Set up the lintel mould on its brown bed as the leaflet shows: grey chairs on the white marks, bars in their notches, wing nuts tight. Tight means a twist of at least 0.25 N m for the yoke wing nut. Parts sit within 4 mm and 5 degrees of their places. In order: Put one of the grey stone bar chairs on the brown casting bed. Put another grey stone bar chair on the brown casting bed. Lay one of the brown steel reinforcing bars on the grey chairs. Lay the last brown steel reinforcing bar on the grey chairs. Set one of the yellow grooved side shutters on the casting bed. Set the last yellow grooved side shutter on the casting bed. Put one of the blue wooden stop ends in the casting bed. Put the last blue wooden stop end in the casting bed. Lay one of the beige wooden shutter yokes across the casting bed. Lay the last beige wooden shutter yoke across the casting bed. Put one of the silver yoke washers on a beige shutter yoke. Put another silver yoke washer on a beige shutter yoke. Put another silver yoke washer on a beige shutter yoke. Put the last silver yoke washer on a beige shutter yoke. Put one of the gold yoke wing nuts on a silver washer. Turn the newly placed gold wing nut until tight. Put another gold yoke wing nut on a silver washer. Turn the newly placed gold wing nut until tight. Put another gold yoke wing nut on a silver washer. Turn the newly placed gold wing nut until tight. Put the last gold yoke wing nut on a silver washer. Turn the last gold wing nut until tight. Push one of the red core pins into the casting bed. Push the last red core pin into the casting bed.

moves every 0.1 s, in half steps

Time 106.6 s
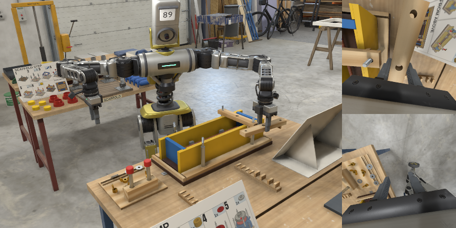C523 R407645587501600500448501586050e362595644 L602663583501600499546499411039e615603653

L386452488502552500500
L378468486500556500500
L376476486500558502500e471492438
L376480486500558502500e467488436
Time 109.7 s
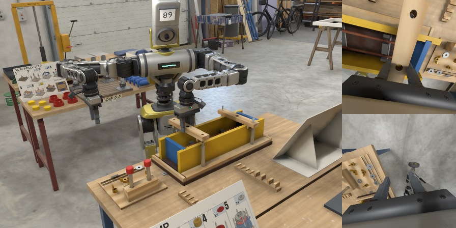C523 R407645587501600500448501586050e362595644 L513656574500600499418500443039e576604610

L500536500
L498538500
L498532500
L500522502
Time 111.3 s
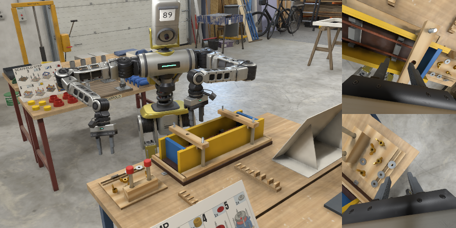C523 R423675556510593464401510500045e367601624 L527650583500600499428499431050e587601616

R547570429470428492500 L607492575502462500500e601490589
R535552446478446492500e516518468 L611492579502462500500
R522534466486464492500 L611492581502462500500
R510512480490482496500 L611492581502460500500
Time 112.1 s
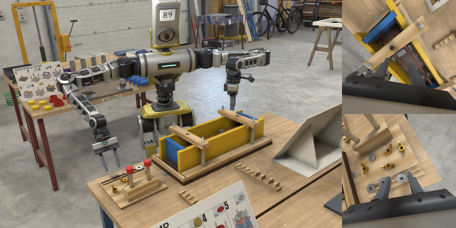C523 R430685546529586457408512462045e370606617 L574646616500600499477499403050e619599669

L611492579502462500500
L607492575502462498500
L597494569502466498500
L575496553500474500500
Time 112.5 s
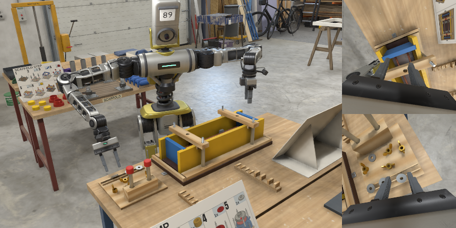C523 R430685546529586457408512462045e370606617 L596645632500600499503499400050e616597699

L550496535500482500500
L524498516
L508500504
hold
hold
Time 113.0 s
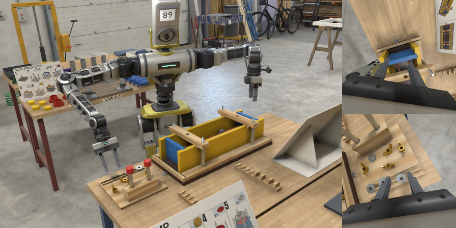C523 R430685546529586457408512463045e370606617 L601644635500600499509499400050e613596706

hold
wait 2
R500512502502500498500
R500524506
R500534506
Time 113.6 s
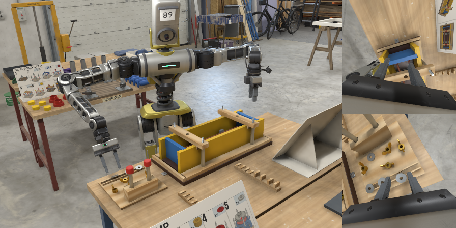C523 R430687546529586458408513463045e371607617 L601645635500600499509499400050e613596706

R502534502500500498500
R502530500
R500522500
hold
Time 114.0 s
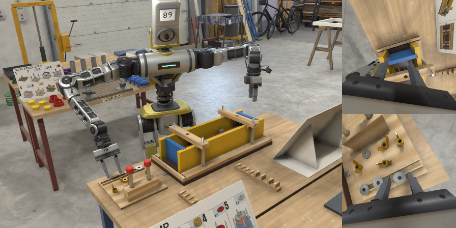C523 R430694547530586458408514463045e372609615 L601645635500600499509499400050e614596706

hold
R500500500
hold
R500500500500500500460
R500500500500500500460
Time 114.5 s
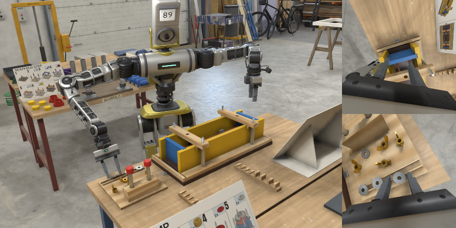C523 R430694547530586458408514463031e372609615 L601645635500600499509499400050e614596706

R500500500500500500469
hold
R500498500
R500482502
R504464502
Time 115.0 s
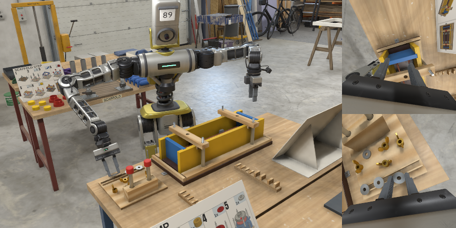C523 R430692547530586458408514463031e372609616 L601644635500600499509499400050e614596706

R516446512504500502500
R534436524508500504500
R561438543512500508500
R583446559514498512500
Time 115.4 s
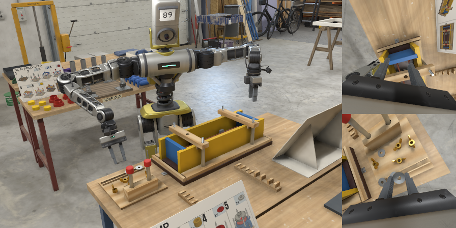C523 R439679554526589464408513464031e371606616 L601644635500600499509499400050e614596706

R593448565518498512500
R595448567518500512500
R595448569518500512500e557500425
R595448569518500512500
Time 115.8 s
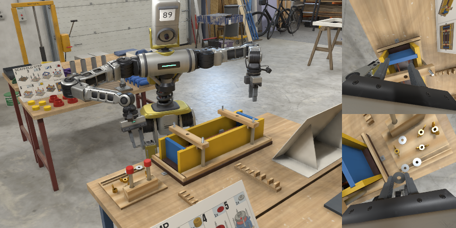C523 R460668568518595476407509465031e379607604 L601644635500600499509499400050e614596706

R595448569520500512500
R595448569520500512500
R595448569518500514500
R595450569518500514500
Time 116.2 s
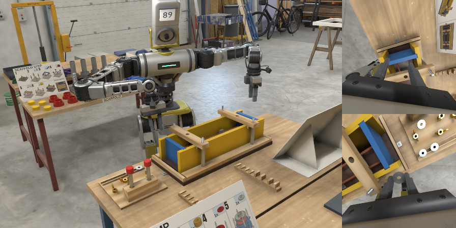C523 R480656583509599489406505466031e400606586 L601644635500600499509499400050e613596706

R591458567518500512500e625480446
R585470563516498510500
R565486547512498508500
R544498531508500504500
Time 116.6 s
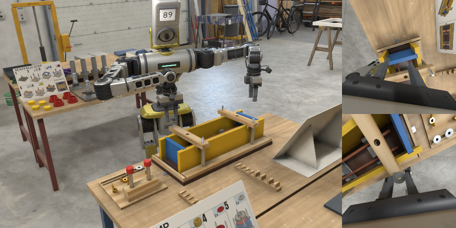C523 R495651594502600499406502465031e424603577 L601645635500600499509499400050e614596706

R522502516
R506502506502500500500
hold
hold
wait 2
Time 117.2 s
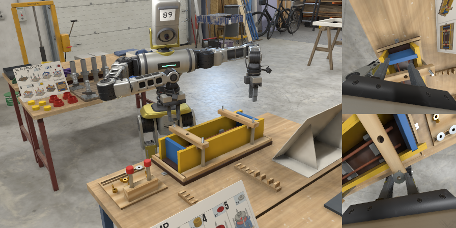C523 R498651596501600501406502466031e428604577 L601645635500600499509499400050e614596706

hold
R500506500498500500500
R500514498
R500518498498500500500
R500516498
